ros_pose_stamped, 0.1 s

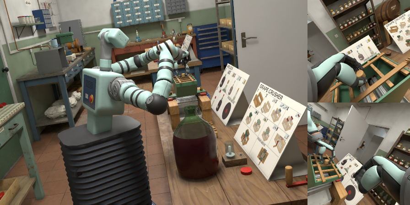R 409 -320 1122, 31 41 -86, 92 8 38, 0, tips 18 37 68, 14 40 105, 5 37 62. L 504 -138 1031, -4 -36 -93, -88 45 -14, 20, tips 13 -21 104, 20 -52 105, 5 -55 106. Base. Camera -462 -1693 1409, 42 87 -27, 87 -47 -15
right_pose: {position: {x: 0.4093, y: -0.3197, z: 1.1218}, orientation: {x: -0.622, y: -0.735, z: -0.268, w: 0.013}}
right_gripper: {position: 0.0000}
right_thumb: {thumb_x: 0.0179, thumb_y: 0.0372, thumb_z: 0.0677}
right_index: {index_x: 0.0144, index_y: 0.0401, index_z: 0.1046}
right_middle: {middle_x: 0.0049, middle_y: 0.0369, middle_z: 0.0625}
left_pose: {position: {x: 0.5041, y: -0.1384, z: 1.0312}, orientation: {x: 0.505, y: -0.844, z: 0.146, w: 0.109}}
left_gripper: {position: 0.0196}
left_thumb: {thumb_x: 0.0127, thumb_y: -0.0215, thumb_z: 0.1044}
left_index: {index_x: 0.0201, index_y: -0.0521, index_z: 0.1050}
left_middle: {middle_x: 0.0051, middle_y: -0.0554, middle_z: 0.1055}
base: {forward: 0.0000, left: 0.0000, turn_left: 0.000}

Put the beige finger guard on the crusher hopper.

right_pose: {position: {x: 0.4094, y: -0.3197, z: 1.1218}, orientation: {x: -0.622, y: -0.735, z: -0.268, w: 0.013}}
right_thumb: {thumb_x: 0.0175, thumb_y: 0.0374, thumb_z: 0.0675}
right_index: {index_x: 0.0140, index_y: 0.0404, index_z: 0.1050}
right_middle: {middle_x: 0.0049, middle_y: 0.0369, middle_z: 0.0624}
left_pose: {position: {x: 0.5040, y: -0.1382, z: 1.0312}, orientation: {x: 0.505, y: -0.843, z: 0.146, w: 0.109}}
left_gripper: {position: 0.0353}
left_thumb: {thumb_x: 0.0127, thumb_y: -0.0144, thumb_z: 0.1045}
left_index: {index_x: 0.0201, index_y: -0.0627, index_z: 0.1050}
left_middle: {middle_x: 0.0050, middle_y: -0.0638, middle_z: 0.1055}
base: {forward: -0.0001, left: 0.0000, turn_left: 0.000}
